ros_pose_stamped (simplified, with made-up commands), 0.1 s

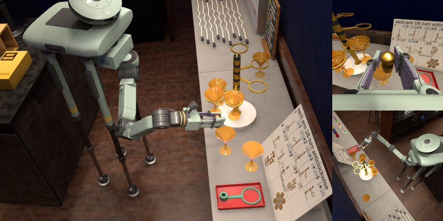R 810 -284 1120, 77 56 -31, 59 -81 0, 32. Base. Camera 1136 -1261 2209, -36 62 -70, 91 39 -12
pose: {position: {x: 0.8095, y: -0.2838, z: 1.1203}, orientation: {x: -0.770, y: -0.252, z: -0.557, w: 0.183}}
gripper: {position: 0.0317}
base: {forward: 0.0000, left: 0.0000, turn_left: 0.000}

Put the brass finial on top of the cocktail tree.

pose: {position: {x: 0.8073, y: -0.2463, z: 1.1583}, orientation: {x: -0.759, y: -0.280, z: -0.553, w: 0.201}}
gripper: {position: 0.0000}
